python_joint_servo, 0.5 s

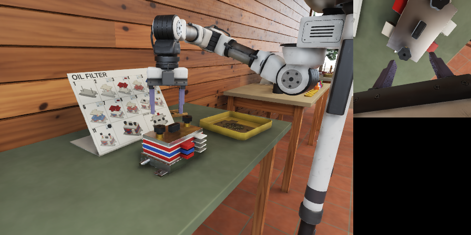R joints 7 109 -82 112 111 -90 152, 509 348 179, 0 0 -100, -71 -70 0, 71. Torso joints 586. Base. Camera 96 832 346, 59 -76 -29, -79 -62 2
arm.servo_j([0.126, 1.911, -1.428, 1.959, 1.937, -1.565, 2.649])
arm.gripper.move(0.071)
torso.move(0.586)
base.move(0.000, 0.000, 0.000)

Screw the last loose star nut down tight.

arm.servo_j([0.259, 1.970, -1.240, 2.105, 2.081, -1.631, 2.719])
arm.gripper.move(0.080)
